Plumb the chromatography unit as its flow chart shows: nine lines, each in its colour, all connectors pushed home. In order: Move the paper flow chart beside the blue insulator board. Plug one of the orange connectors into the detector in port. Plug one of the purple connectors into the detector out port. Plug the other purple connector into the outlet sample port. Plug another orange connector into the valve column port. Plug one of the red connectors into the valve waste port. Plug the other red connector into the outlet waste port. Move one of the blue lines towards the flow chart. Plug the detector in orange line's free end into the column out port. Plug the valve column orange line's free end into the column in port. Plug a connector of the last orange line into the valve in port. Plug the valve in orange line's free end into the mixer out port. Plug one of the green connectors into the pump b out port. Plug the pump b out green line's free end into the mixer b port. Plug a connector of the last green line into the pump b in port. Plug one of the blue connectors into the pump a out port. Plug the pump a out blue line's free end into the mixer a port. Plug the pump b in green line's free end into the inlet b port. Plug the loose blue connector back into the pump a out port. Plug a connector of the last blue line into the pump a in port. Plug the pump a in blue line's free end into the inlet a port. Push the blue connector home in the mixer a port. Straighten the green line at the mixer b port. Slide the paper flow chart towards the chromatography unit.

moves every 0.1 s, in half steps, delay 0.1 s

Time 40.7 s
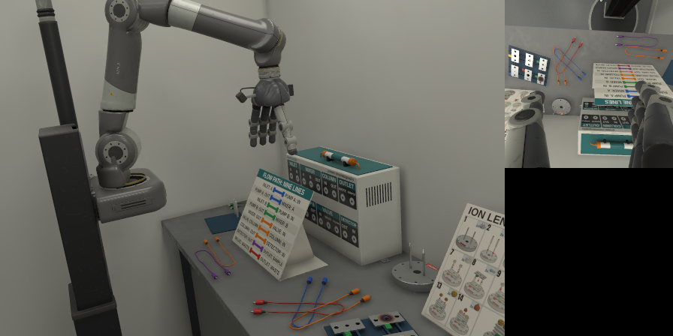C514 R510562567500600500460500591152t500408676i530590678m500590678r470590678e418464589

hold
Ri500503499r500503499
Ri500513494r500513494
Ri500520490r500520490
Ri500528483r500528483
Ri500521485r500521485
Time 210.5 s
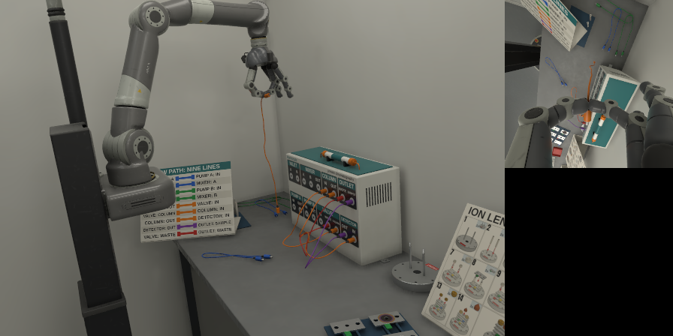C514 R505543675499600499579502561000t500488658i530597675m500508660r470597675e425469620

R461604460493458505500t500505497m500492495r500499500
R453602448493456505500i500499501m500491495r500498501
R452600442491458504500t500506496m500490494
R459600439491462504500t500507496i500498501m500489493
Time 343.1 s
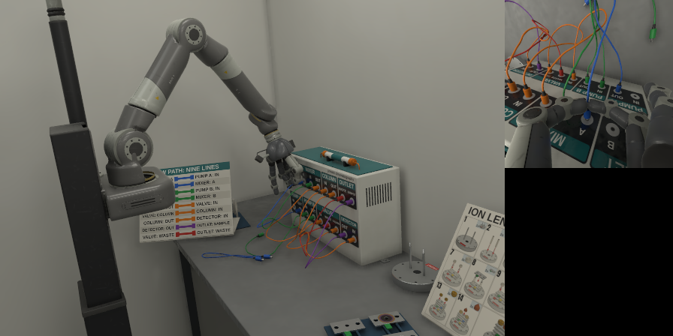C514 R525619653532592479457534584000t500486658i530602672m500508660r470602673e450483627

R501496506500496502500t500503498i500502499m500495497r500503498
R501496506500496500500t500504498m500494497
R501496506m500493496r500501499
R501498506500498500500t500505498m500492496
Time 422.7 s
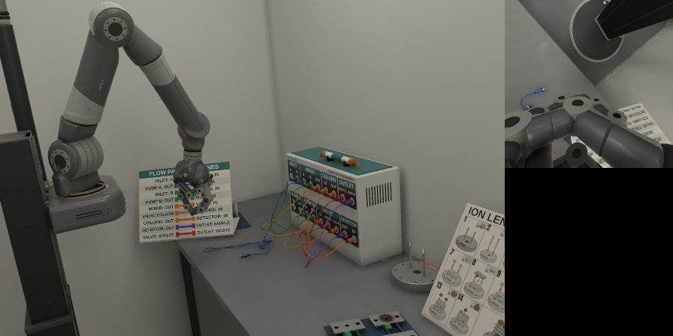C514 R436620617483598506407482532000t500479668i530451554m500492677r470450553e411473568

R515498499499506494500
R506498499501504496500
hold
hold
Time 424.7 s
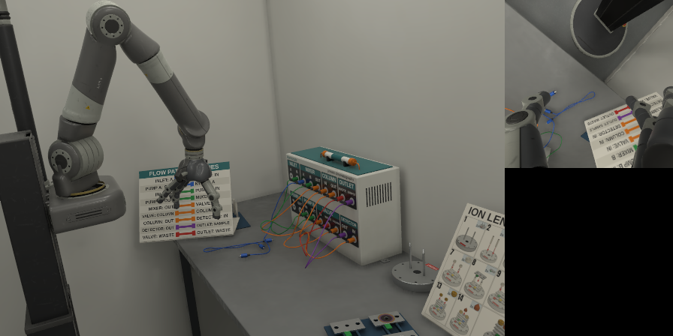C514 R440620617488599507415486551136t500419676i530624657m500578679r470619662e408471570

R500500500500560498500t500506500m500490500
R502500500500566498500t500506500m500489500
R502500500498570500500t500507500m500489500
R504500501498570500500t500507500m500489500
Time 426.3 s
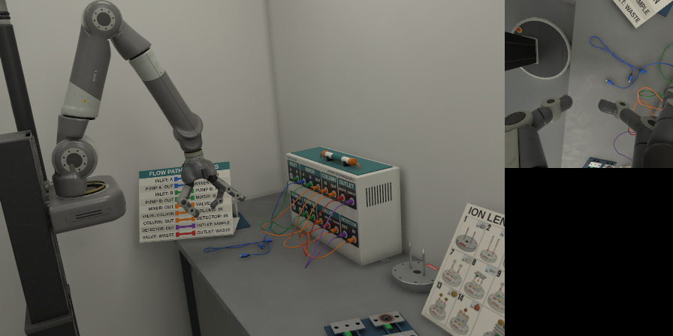C514 R450622613508600503589491545040t500462663i530624657m500525660r470619662e399468588

R524508492498572502500t500507497
R526510493500570502500t500505500
R525510495500570500500t500505501
R525514495500570500500t500503501
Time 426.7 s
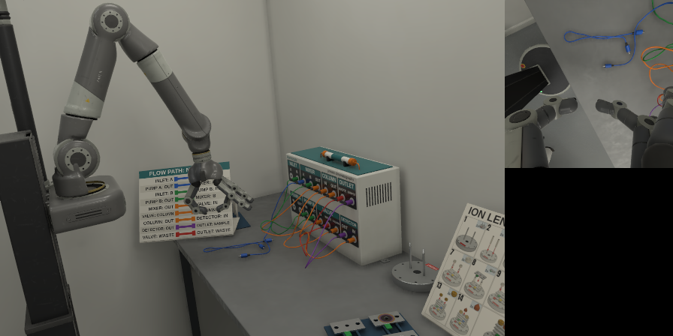C514 R455624611506600498599493491027t500470658i530624657m500521660r470619662e402470593

R525516497500570502500t500503499i500499501m500496498r500504496
R527518497500570502500t500503500i500501500m500501500r500505495
R525518499500570502500t500502499i500500501m500498499
R524520501500570500500t500504498i500495504m500495498r500503498
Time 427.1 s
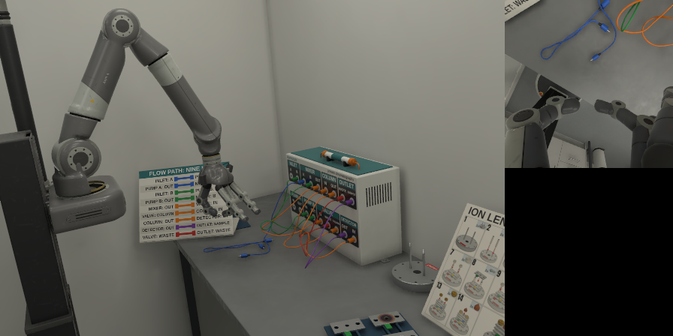C514 R461627611503600495580495440023t500474658i530625657m500520659r470619662e408474600

R524522503500570500500t500501500i500499500m500499500r500506495
R521524506502570500500t500502500i500502498m500503501r500505496
R518526512502570500500t500501501r500504496
R515526515502570500500r500502498
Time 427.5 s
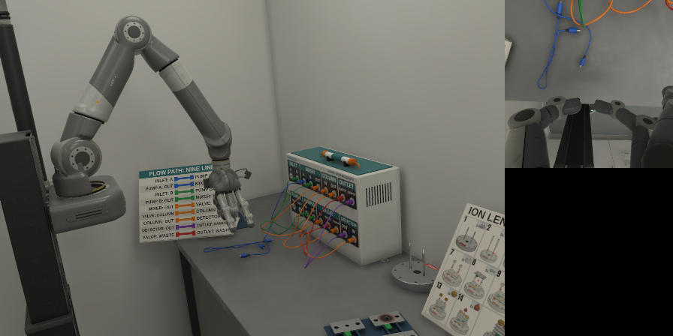C514 R466632612499600495537496407020t500476657i530624658m500519659r470623658e413479607

R517528520502568500500
R517530520502562500500
R515532519502554500500
R517530518500544498500
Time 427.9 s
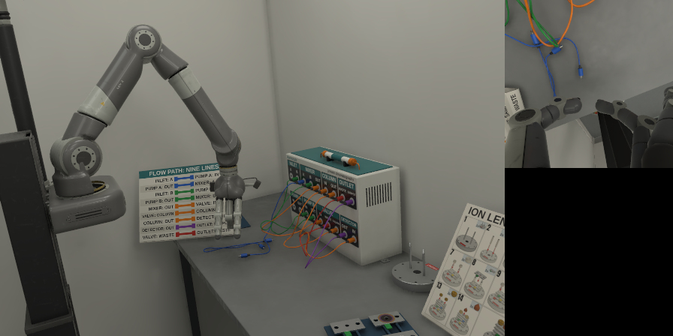C514 R469639616496600498487497401021t500476658i530625657m500521660r470625657e418486615

R517532518500530498500
R517534516500518500500
R520536510500510500500
R521538506
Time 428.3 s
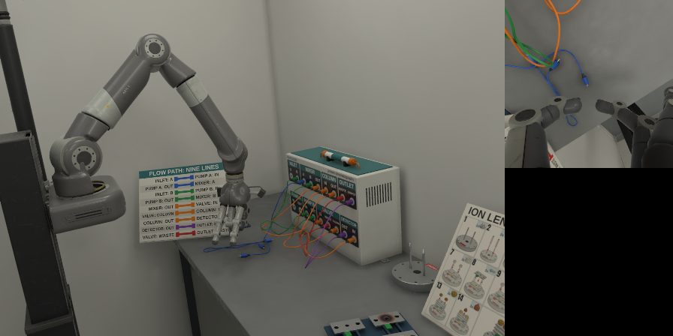C514 R473646620495600498466497406021t500476658i530625657m500521660r470625657e423493621

R518534503
R514530503
R510522502
R506512501
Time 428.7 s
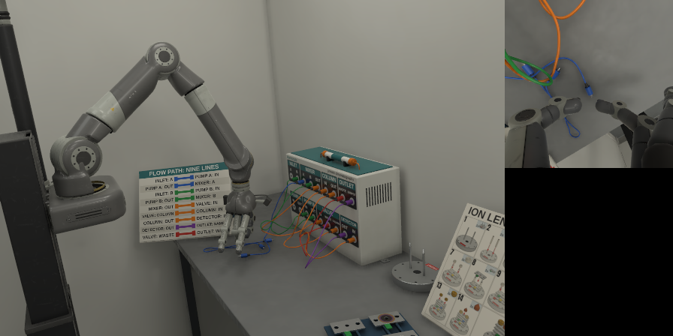C514 R477654620495600498465497406021t500476658i530625657m500521660r470625657e429500623

R504504501
R502502500
hold
hold
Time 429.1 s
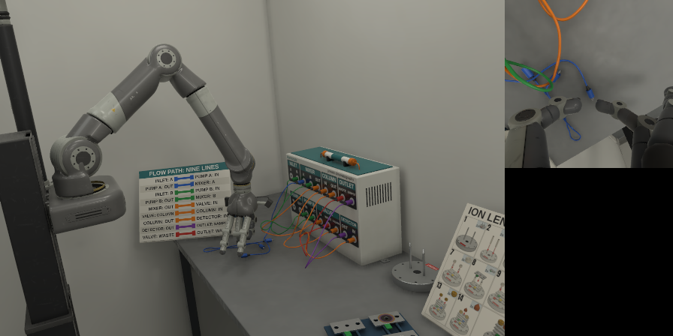C514 R478655621496600498465497406021t500476658i530625657m500521660r470625657e430501623

hold
R502508498
R507518497
R509532498e524522490
R508542500e530530492
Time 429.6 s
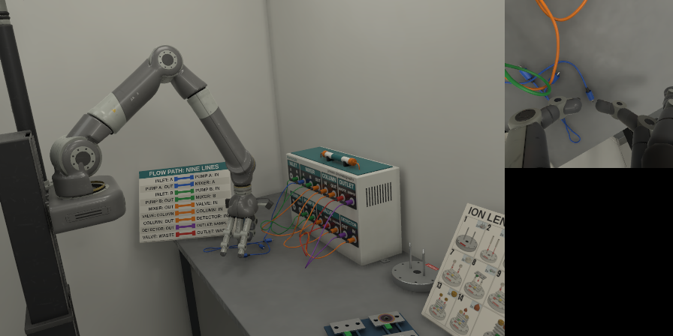C514 R478657620496600498465497406021t500476658i530625657m500521660r470625657e431503623

R506546499e527534499
R502542500e522532502
R500532500e516522501
R500522500e510514500
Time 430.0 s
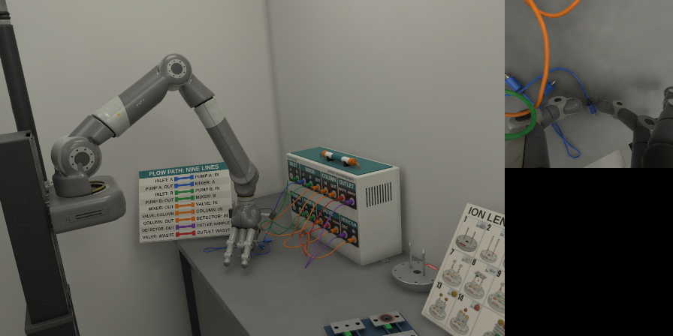C514 R480667620495600498465497406021t500476658i530625657m500521660r470625657e437510622

Re504506499
R500502500
hold
Rt500504500m500496500
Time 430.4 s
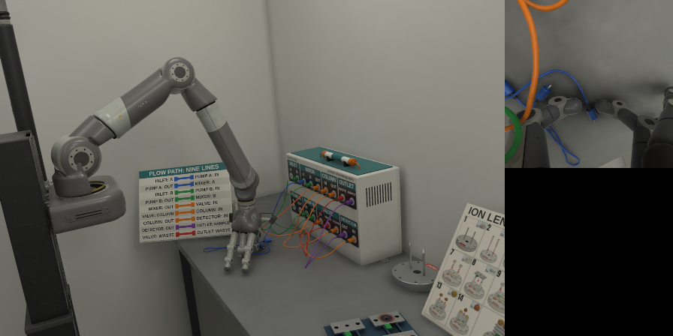C514 R480669620496600498465497406021t500477658i530625657m500521660r470625657e439512622

Rt500505500
Rm500495500
Rt500504500m500495500
Rm500495500
Rt500503500m500495500
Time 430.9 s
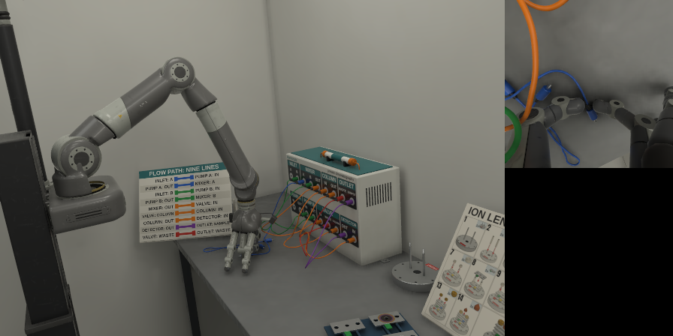C514 R480669620496600498465497406011t500481657i530625657m500516660r470625657e439512622

Rt500503500m500495500
Rt500504500m500495500
Rt500504500m500495500
Rt500504500m500500501
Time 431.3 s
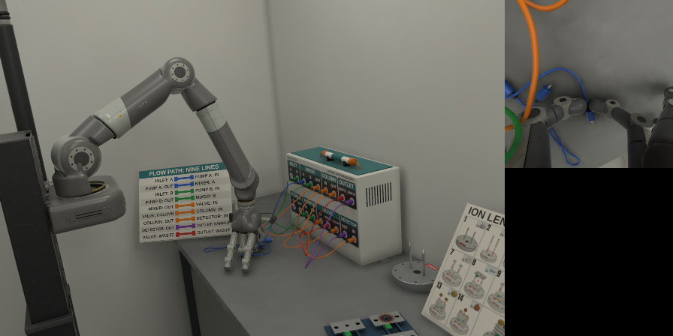C514 R480669620496600498465497406003t500484658i530625657m500510660r470625657e439512622

Rt500501499i500499501m500497498r500499501
Rt500504497i500495505m500492495r500494505
Rt500506496i500493506m500487493r500493506
Ri500493506m500489494r500493506
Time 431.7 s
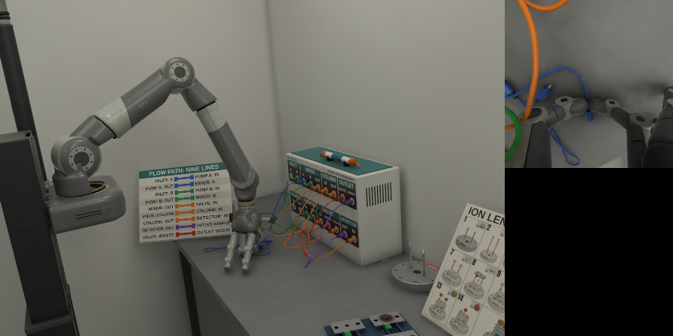C514 R480669620496600498465497406000t500486658i530624658m500509660r470623658e439512622

Rt500503498i500492506m500493497r500492506
Rt500502499i500492506m500495498r500492506
Ri500494504r500496503
Rt500503499r500497502
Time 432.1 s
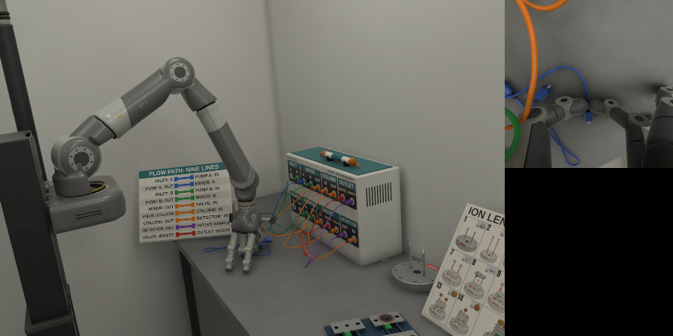C514 R480669620496600498465497406000t500486658i530616664m500508660r470614666e438512622

hold
R498500502r500499500
R492496500
R482490501502498500500
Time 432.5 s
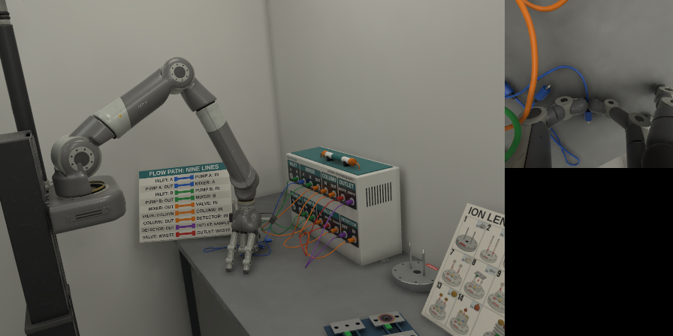C514 R480669620496600498465496406000t500486658i530614665m500508660r470612667e438512623

R466480497502496500500
R454468495502490498500
R448452496502480498500
R449440498502470500500
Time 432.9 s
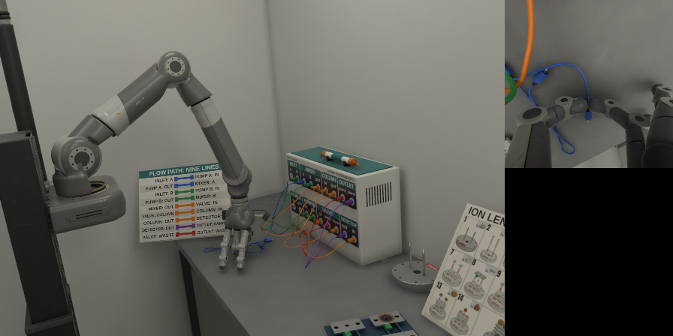C514 R473665620496600499469498405000t500486658i530612667m500508660r470612666e435505621

R459428502500458500500
R470422506500446500500
R488420510500436500500
R504418513500428498500
